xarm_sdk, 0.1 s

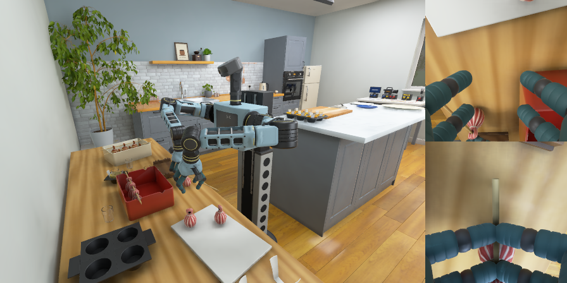R 406 13 52, -1 3 -100, -98 -21 0, 0, tips 19 -6 109, 19 6 108, -19 6 109, -19 -6 109. L 474 238 122, -4 -29 -96, 99 -12 0, 43, tips 19 29 130, 19 -30 131, -19 -30 131, -19 29 131. Base. Camera 773 888 540, -51 -80 -32, -84 54 -2
right.set_servo_cartesian([405.9, 13.4, 51.7, -180.0, 1.6, -77.6])
right.set_gripper_position(0)
right.move_thumb(18.6, -5.8, 108.5)
right.move_index(18.6, 6.0, 108.4)
right.move_middle(-18.6, 5.9, 108.8)
right.move_ring(-18.6, -5.9, 108.5)
left.set_servo_cartesian([474.0, 238.3, 122.2, -179.8, 17.1, 83.0])
left.set_gripper_position(326)
left.move_thumb(18.8, 29.4, 130.5)
left.move_index(18.6, -29.6, 130.7)
left.move_middle(-18.6, -29.6, 130.7)
left.move_ring(-18.6, 29.4, 130.8)
base.move(0.0, 0.0, 0.0)

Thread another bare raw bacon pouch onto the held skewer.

right.set_servo_cartesian([406.4, 13.7, 52.1, -180.0, 1.6, -77.6])
right.move_thumb(18.6, 3.3, 100.5)
right.move_index(18.6, -7.9, 96.4)
right.move_middle(-18.6, -8.0, 96.7)
right.move_ring(-18.6, 7.0, 97.4)
left.set_servo_cartesian([504.7, 303.7, 120.2, -180.1, 15.0, 79.4])
left.set_gripper_position(325)
left.move_thumb(18.8, 29.3, 130.5)
left.move_index(18.6, -29.5, 130.7)
left.move_middle(-18.6, -29.4, 130.7)
left.move_ring(-18.6, 30.3, 130.7)
base.move(-0.1, 0.0, 0.0)
